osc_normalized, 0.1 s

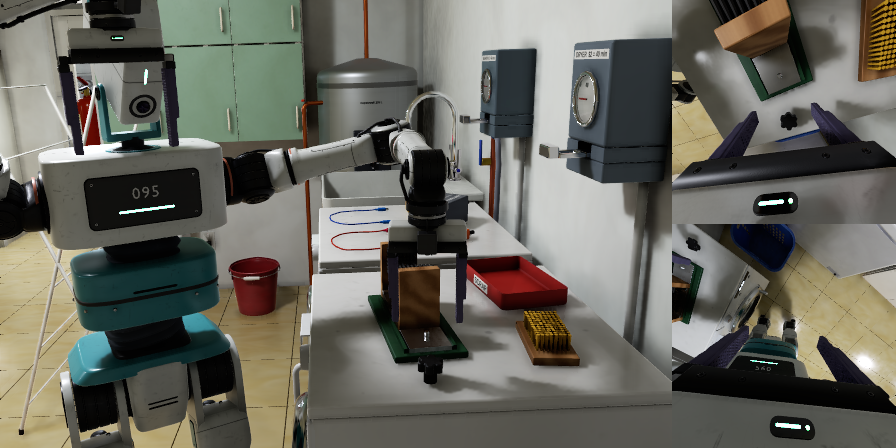R 302 -43 427, 0 0 -100, 0 -100 0, 128. L 466 401 104, 1 0 -100, 58 82 1, 99. Base. Camera 1273 -183 533, -86 44 -26, 46 89 -3

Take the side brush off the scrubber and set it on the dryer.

[0.000, 0.000, 0.000, 0.000, 0.000, 0.000, -1.00, -0.111, 0.059, 0.085, -0.001, -0.002, 0.067, -0.67, 0.000, 0.000, 0.000]
